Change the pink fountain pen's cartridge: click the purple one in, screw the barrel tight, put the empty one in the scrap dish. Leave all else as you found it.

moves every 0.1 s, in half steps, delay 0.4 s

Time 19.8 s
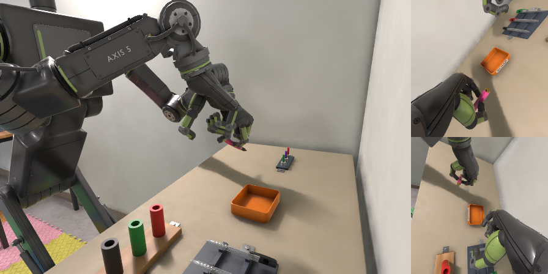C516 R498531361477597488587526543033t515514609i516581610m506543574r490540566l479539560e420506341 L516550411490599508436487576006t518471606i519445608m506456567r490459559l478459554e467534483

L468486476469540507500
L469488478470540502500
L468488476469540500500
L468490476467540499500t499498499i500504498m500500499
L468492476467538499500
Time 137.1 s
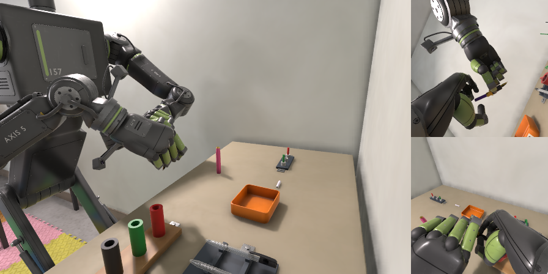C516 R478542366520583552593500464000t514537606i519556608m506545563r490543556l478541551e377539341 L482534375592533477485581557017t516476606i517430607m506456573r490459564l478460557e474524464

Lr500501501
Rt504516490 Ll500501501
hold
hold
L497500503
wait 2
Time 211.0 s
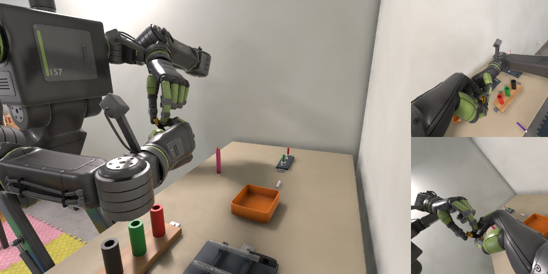C516 R475527369460507591590483541000t504542622i525550623m509559626r490542556l478542551e403527342 L473520371486596474437512577016t515475624i515431625m506457573r490459565l479462559e491492474

Ri498489494 L498496500
L496486501
L492476500
L490468500
L490462500e506462491
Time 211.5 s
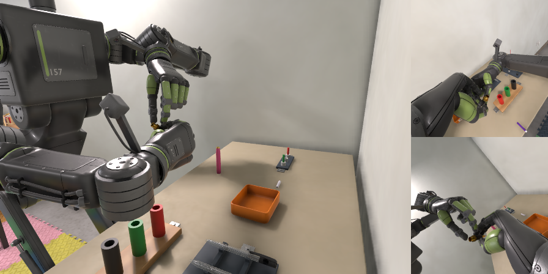C516 R475527369460507591590483541000t501544621i524551623m506561627r490543556l478542551e403527342 L473519370486596474437512577017t515475624i515431625m506456574r490460566l478461560e491492473

Rt516531484i495487494m499476487 L490462500e503464487
L490468500e501474487
L492476500e503478493
Rm496477488 L494490501e501486494
Rt519530485i498492496m496476488
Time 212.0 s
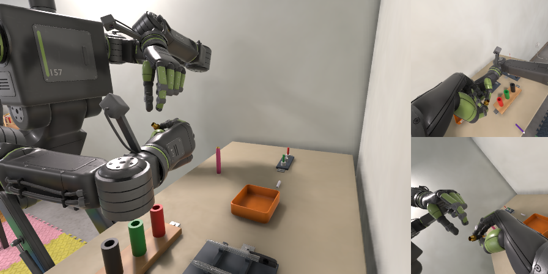C516 R475527369460507591590483541000t501544621i524550622m506561627r490543556l478542551e403527342 L471511370486596474437512577017t515475624i515431625m506456574r490460566l478461560e492486471

hold
hold
hold
L505504515500496500500
L513508532502490502500
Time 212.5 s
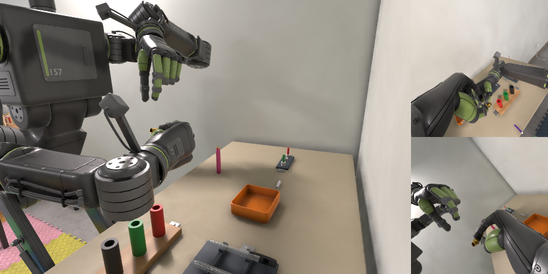C516 R475527368460507591590483541000t498547619i521548622m508561627r490543556l478542551e403527342 L470507370486596474437512577017t515475624i515431625m506456574r490460566l478461560e492484470

L525516558504484501500
R499502504496502501500 L534520581507478503500
R501508506486504503500 L538524594507474503500
R504514509476508503500 L541524596507472503500e497490582
R504520511466510505500 L541526596507472503500
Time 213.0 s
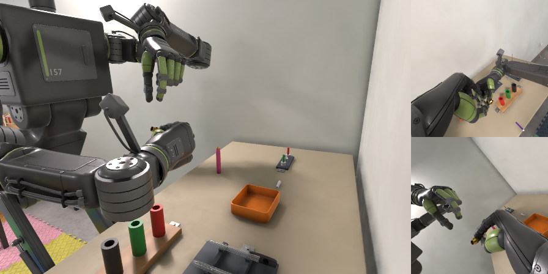C516 R475527368460507591590483541000t498546619i520549622m506561628r490543556l478542551e403527342 L473509376487596475432510573017t515475624i515431625m506456574r490460566l478461560e493485476

R503522514460512506500 L541526596509472502500
R505522513460514506500 L541526596509472502500
R505524515460516506500 L541526598506470501500
R505524515459518507500 L541526598506470501500
R505524515460518504500 L541524596506472501500e465484577
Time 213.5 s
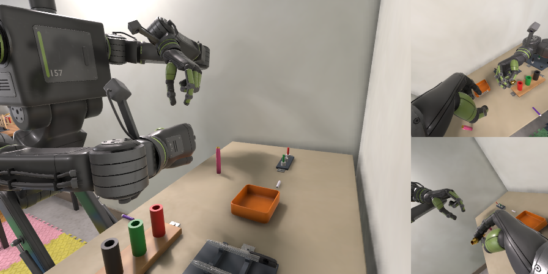C516 R476530370465524591593494537000t498546619i520549622m506561628r490543556l478542551e400528339 L483514399490597477417505556017t515475624i515431625m506456574r490460566l478461560e491485494

R505524515462520504500 L540524594506472501500e461484578
R505524515462522504500 L542526593506472501500e458484572
R503526516462524504500 L540526592506472501500e457484566
R503526516462524502500 L537522586504474501500
R503526516464526502500 L526516564504480499500
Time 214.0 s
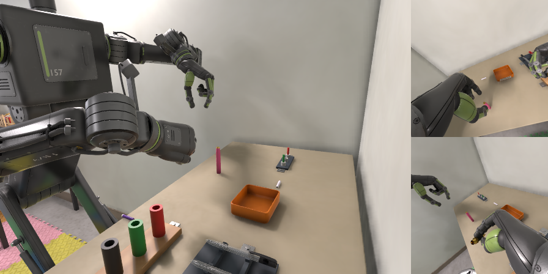C516 R479538374478557579597512519000t498546619i520549622m506561628r490543556l478542551e392527333 L496521428495598480404501529017t515475624i515431625m506456574r490460566l478461560e481484522

R505526515465526499500 L517512539502488500500
R505526515465528499500 L508508519502494500500
R505526515465528497500
R505526515466530495500
R503526516466530495500 L496500499
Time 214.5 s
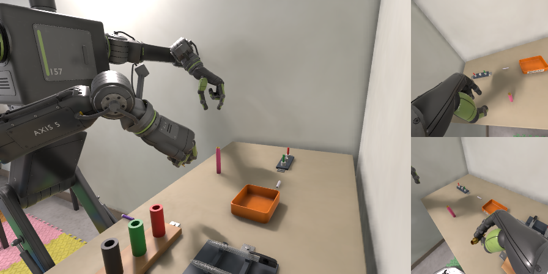C516 R481545378490579561598517494000t498546619i520549622m506561628r490543556l478542551e390526331 L504526447498598483400500510017t515475624i515431625m506456574r490460566l478461560e472482534

R504526518468530495500
R505526515470530492500
R505528515469532490500
R505528515469532488500
R506528517468532486500
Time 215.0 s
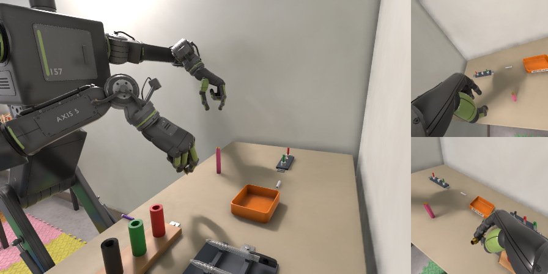C516 R483553382507595531592506461000t498546619i520549622m506561628r490543556l478542551e394530338 L505526449499599483400500508017t515475624i515431625m506456574r490460566l478461560e471482536

R506528517470532486500
R505530515472530485500
R505530515474528485500e525510548
R502532512481522486500e520508539
R502536508488514490500e511506530
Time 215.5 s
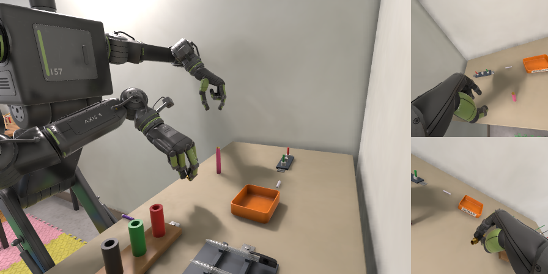C516 R486560386522598500576483437000t498546619i520549622m506561628r490543556l478542551e399536351 L505526449499599483400500508017t515475624i515431625m506456574r490460566l478461560e471482535

R500540502493508495500
R498538500
R498534500
R498524500
R498518500
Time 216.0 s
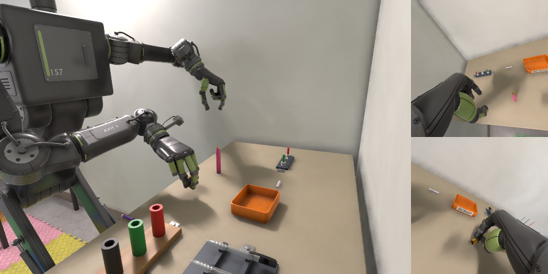C516 R487569388529593480562466429000t498546619i520549622m506561628r490543556l478542551e402539361 L505526449499599483400500508017t515475624i515431625m506456574r490460566l478461560e471482535

R498514498
R498510498
R498508498
hold
hold
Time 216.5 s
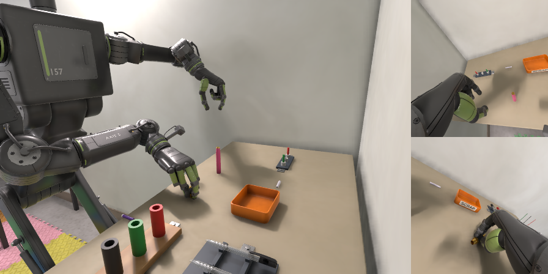C516 R487575388529593480561465429000t498546619i520549622m506561628r490543556l478542551e400540362 L505526449499599483400500508017t515475624i515431625m506456574r490460566l478461560e471482535

hold
hold
L497502495
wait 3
Rt519525488i500491495m499478488l500499501
Rt516507498i502503500m500491493r500499504l501498502
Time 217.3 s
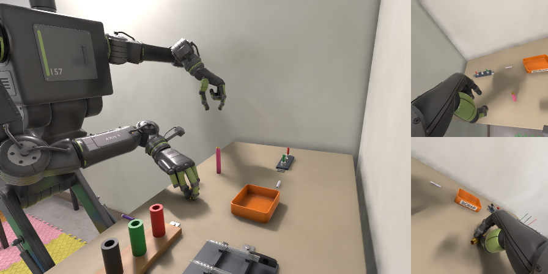C516 R487575388530593480561465429000t498546619i520549622m506561628r490543556l478542551e400540362 L505526448499599483400500508017t515475624i515431625m506456574r490460566l478461560e471482535

Rt513485504i503517503m499506497r500496506l500499505
Rt512475505i502520503m498511498r500498505l501498505
Rt510473505i501521502m499511499
Rt512472504i501512500m499508500r500500502l500500502
Rt512472503i500505500m499502500r500500502l500500502
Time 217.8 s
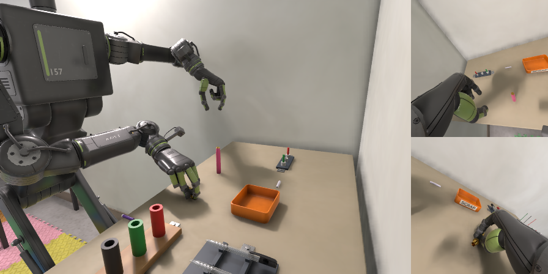C516 R487576388530593480561465429000t500546619i522551622m509562627r490542558l478541552e400540362 L505526448499599483400500508017t515475624i515431625m506456574r490460566l478461560e471482535

Rt511473503i500499500r500500502
R497514503t508474502r500500502l501499502
Rt505475502r500500502
R497514503t503475502
R497514505t502476503l500500501
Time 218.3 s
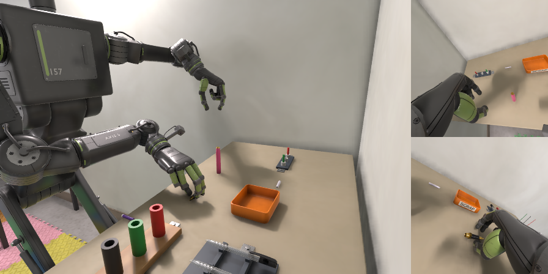C516 R487574387530593480561465429030t517529621i524574625m506573625r490540564l478540558e401540362 L505526448499599483400500508017t515475624i515431625m506456574r490460566l478461560e471482535

R495514505t501477503
R495514503t499478502
R495514503
R494514501t498479501
R494512501t497480501
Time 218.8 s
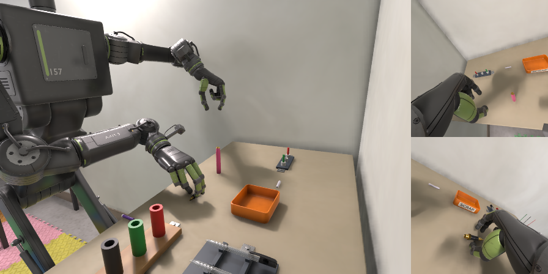C516 R488573387530593480561465429035t520522623i524573625m506573625r490540566l479539559e401540362 L505526448499599483400500508017t515475624i515431625m506456574r490460566l478461560e471482535

R492512502t496481501
R492508502t495484500
R492498500t495486499
R494484499t495490499
R496462499t497496499e516486488
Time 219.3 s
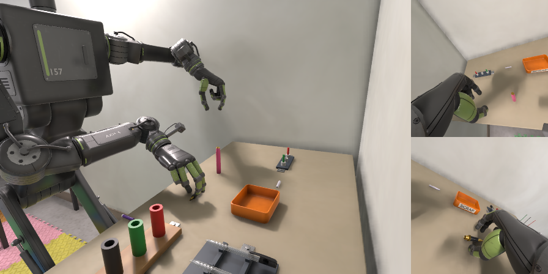C516 R488572387530593480561465429040t519517625i524573625m506573625r490540566l479539560e401540362 L505526449499599483400500508017t515475624i515431625m506456574r490460566l478461560e471482535

R498450498t500511500
R500456498t502516500
R498472500
Rt501508499
hold
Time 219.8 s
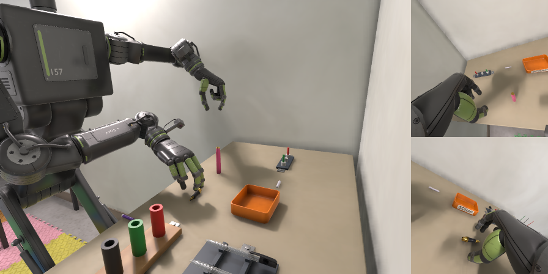C516 R487566388530593480561465429053t513505625i524572625m506572625r490540566l479539560e403538360 L505526448499599483400500508017t515475624i515431625m506456574r490460566l478461560e471482535

R500502498
hold
hold
hold
R498502498
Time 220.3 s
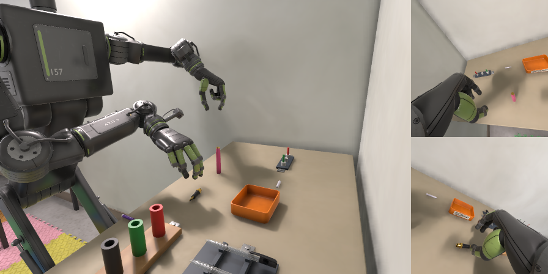C516 R487561388529593480561466429037t515521624i524572625m506572625r490540566l479539560e404537360 L505526448499599483400500508017t515475624i515431625m506456574r490460566l478461560e471482535

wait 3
Lt500501501i500498501
Lt499509502i499489502
R498500498 Lt499522502i499477501
Lt500530499i500470498
Lt501528497i501475496
Li501486497
hold
hold
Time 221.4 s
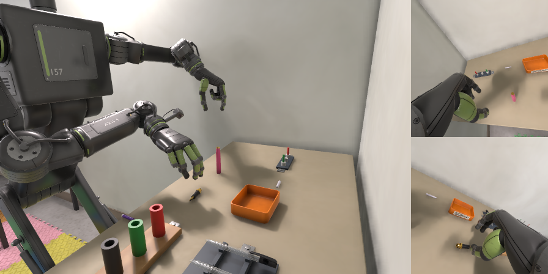C516 R487561387529593480562465429037t515521624i524572625m506572625r490540566l479539560e404537360 L505526448499599483400500508040t514490626i514414627m506456574r490460566l478461560e471482535

hold
R497490497t500502500i500499500m500499500 Lt500489501i500512502
R496474493t501509498i500495499m500496499r500500498l500501498
R495454487503502497500t500504500i500498500m500498500r499500500l500500499 Lt500487501i500513501
R492442483509504494500t501510498i499494499m500495499r500500498l500500498 Lt500490496i500511492
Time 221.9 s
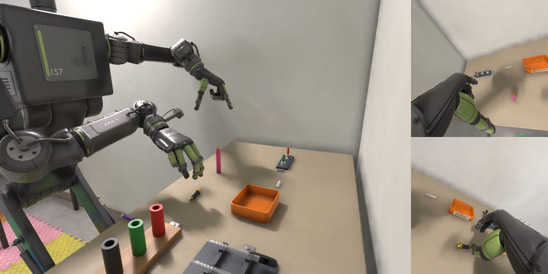C516 R487561387529593480561465429037t515521624i524572625m506572625r490540566l479539560e404537360 L505526448499599483400500508072t515512623i515394624m506456574r490460566l478461560e471482535

R489450476517508486500t499496501i500502501m500502501r500500501l500500501e495492477 L497502497t500488489i500511488
R487466470526514478500e478502474 L496502493t500487483i501511483
R484480464535518470500e460514478 L490500473502502500500t500490486i501510489
R484488464540520467500m500501500e451522482 L486500452502506500500t501488492i501510494
R484490463544520468500e448522485 L479500431502508498500t500499499i500499500
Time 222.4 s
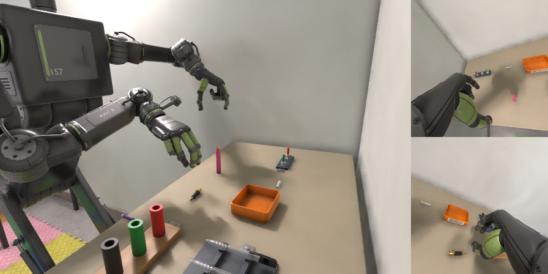C516 R486549384534593485557467425024t516529623i523568625m506568624r490540564l478539558e403536356 L505526448499599483400500508041t516493621i515416619m506456574r490460566l478461560e471482535

R484490463547518472500t500499500e448520488 L476502417502510498500t501495498i501503498m500500498r500500499l501499499
R484492464548516474500e449516490 L475508409504512499500t500498499i500504499m499500500r500499500l501500500
R486492464548516475500e449514492 L475514409504514499500t500496499i500505500m500500501r500500501
R486492464550514477500e449512492 L473522410503514497500t500498500m500500501r500500501
R484492464551512479500e451510492 L475528413503514497500t500501500
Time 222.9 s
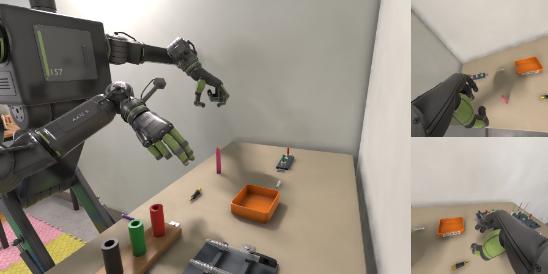C516 R483544375558581511536487408033t515523624i524571626m506571625r490540566l478539559e389541351 L502526434499599485401501514025t516481607i516425608m506456574r490460566l479461559e481486522

R484492464553510481500e453508492 L476540417504516499500t500498499i500504498m500500499r500500498l500500499
R487492466554508482500e455504491 L478550425504516499500t500499500i500500499m500500501r500500499l500499500e513516426
R489494466554504484500 L482560434503516497500t500498500i500503499m500500499
R489494466554500486500 L486568444503516497500i500498501m500500501r500500501l500500501
R487494466555498488500 L488578455504516499500i500499501
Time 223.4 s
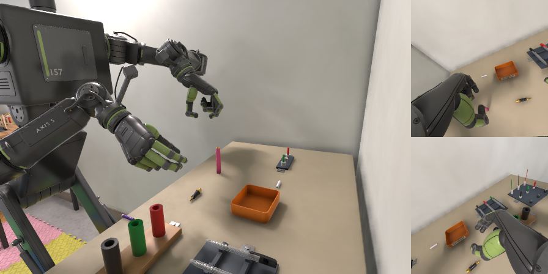C516 R481541366575556536525526407034t515522624i524571626m506571625r490540566l478539559e374545349 L496533411498599489404501527019t516477606i517431608m506456574r490460566l479461560e489493498

R487494468555496490500 L491582465502514500500
R489496468556494492500 L493584475502514500500e492528481
R489496470556490492500 L495582485502514500500e491524486
R490494471556488494500 L498562492502510500500e494514493
R491494469556486494500 L499540496
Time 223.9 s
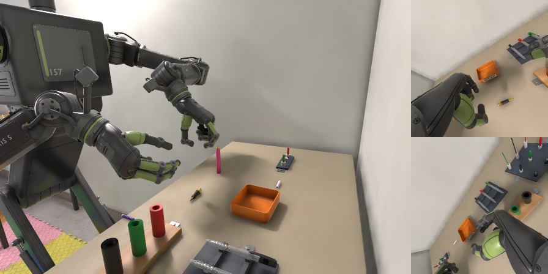C516 R478537358580522556530565430034t515522624i524571626m506571625r490540566l478539559e362544346 L493551396498600494409500541017t516475606i517431608m506456575r490460566l479461560e489502485

R491494469554482495500 L500520498500502498500
R491492469552478495500
R492492471550476495500
R493490475548478494500
R494492483536482496500
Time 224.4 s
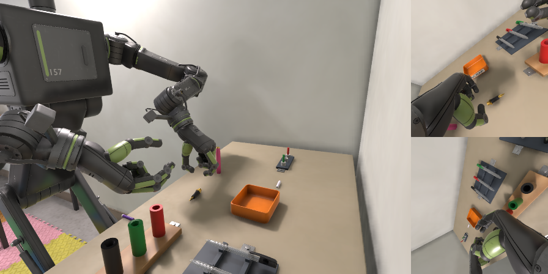C516 R475534349573486567540588475034t515522624i524571626m506572625r490540566l478539559e358541341 L492565393498600496412500548017t516475606i517431608m506456575r490460566l479461560e487507482

R496494489524488497500
hold
R498502500504498499500
hold
R500502502
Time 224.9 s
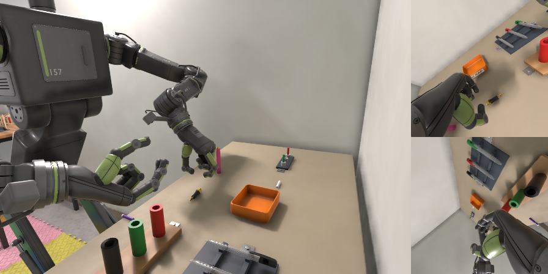C516 R473531342560458568544588516034t515522624i524571626m506572625r490540566l478539559e364541340 L492566393498600496412500548017t516475606i517431608m506456575r490460566l479461560e487507482

hold
hold
R499502504 L501502504
hold
R501502504
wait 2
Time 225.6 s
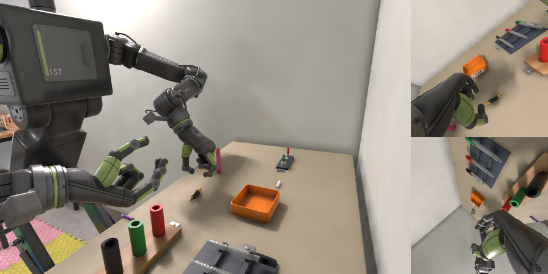C516 R473531342559456567545588518034t515522624i524571626m506572625r490540566l478539559e365541340 L492566394498600496412500548017t516475606i517431608m506456575r490460566l479461560e487507482

hold
L501510504t501499500i500502499m500500499l500500499
L501520506500498500500t501496499i501504498m500500498r500500498l500500498
L501536506500496500500t500499500i500501500m500500499r500500499l500500499
L501546506500496500500t500496499i500503499m500500499r500500499l500500499
L501546504t500500501i500500501m500500501r500500501l501500501
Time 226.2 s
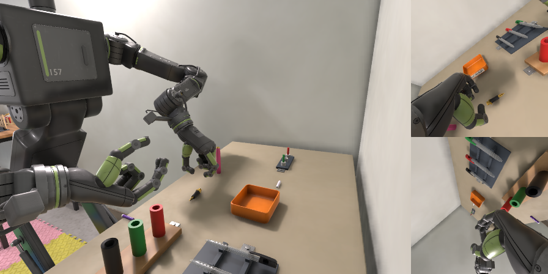C516 R474531342559456567544588518034t515522624i524571626m506572625r490540566l478539559e365541340 L493566394498600496412500548016t517475606i517431608m506456575r490460566l479461560e487507483

L500538502t500497499i500504499m500500499r500500499l501500499
L498528502t500501500i500501500m500500501r500500501l500500501
L498520502t500501501i500499501
L498514502498498500500t500502501l500500501
L500510500
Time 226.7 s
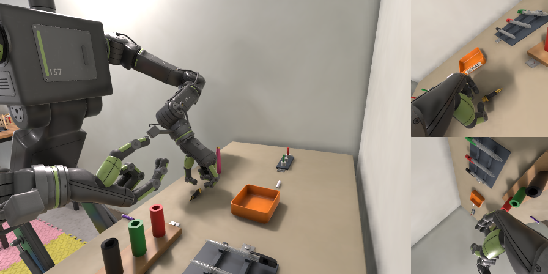C516 R474531343560456567544588518034t515522624i524571626m506572625r490540566l478539559e365541340 L493576395498600496411500546011t517472606i518434607m506457573r490460565l479461559e484512482

hold
hold
hold
L498506502
L498510502i499499501
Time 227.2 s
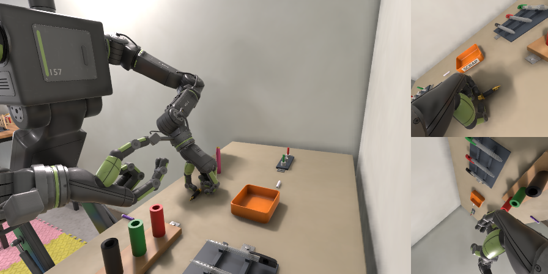C516 R473531343560456567544588518034t515522624i524571626m506572625r490540566l478539559e365541340 L493579395498600495411500545013t517473606i518434607m506457574r490460566l479461560e483514482

hold
Li499498501
hold
hold
L498506500t501500501e505490497
L496502499i499498502
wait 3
Lt500494500i501505501
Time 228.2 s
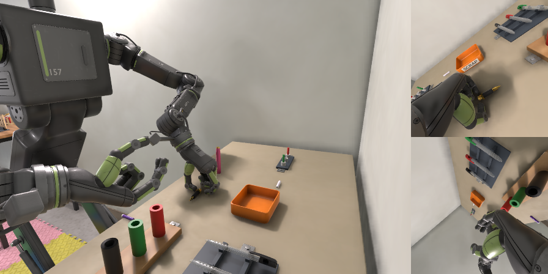C516 R474531343559456567544588518034t515522624i524571626m506572625r490540566l478539559e365541340 L493579395498600495411500545013t517473606i517434607m506457574r490460566l479461560e483513482

Li501505500
L498504502i501505500
Li501505500
L498502502i500505500
Lt500499500i500505500
Lt500498500i500505500
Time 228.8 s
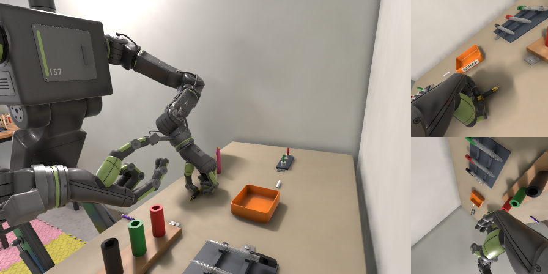C516 R474531342560456567544588518034t515522624i524571626m506572625r490540566l478539559e365541340 L493579394498600495411500545005t518468607i518438608m506457574r490460566l479461560e483513482

Lt500497500i501505500
Lt500500499i500501499
Lt500498498i500502498m500500499r500500499l500500499
Lt501495496i501504496m500500497r500500497l501500497
Li501505497
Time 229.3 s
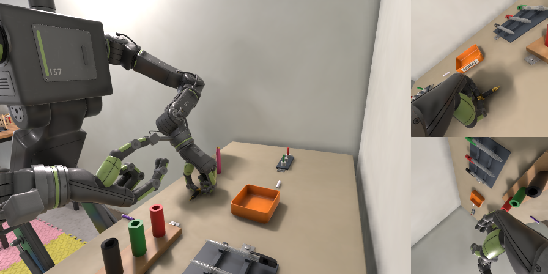C516 R473531342559456567544588518034t515522624i524571626m506572625r490540566l478539559e365541340 L493579394498600495411500545001t518466607i519444608m506457574r490460566l479461560e484513482

Lt501494498i501506498m500500497r500500497l501499497
Lm500500497r500500497l501500497
Lm500500497l500500498
Lm500500497r500500497l500500498
Lt500494497m500500497r500499497l500500498
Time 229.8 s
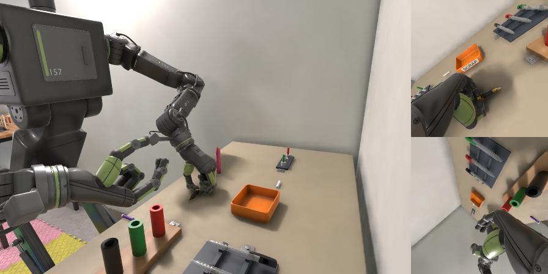C516 R474531342560456567544588518034t515522624i524571626m506572625r490540566l478539559e365541340 L493579395497600496411500545000t518465605i519445607m506456571r490460563l479461557e483513482

hold
Lm500500497r500499498l500499498
hold
hold
L498498500m500499498r499499499l500499499
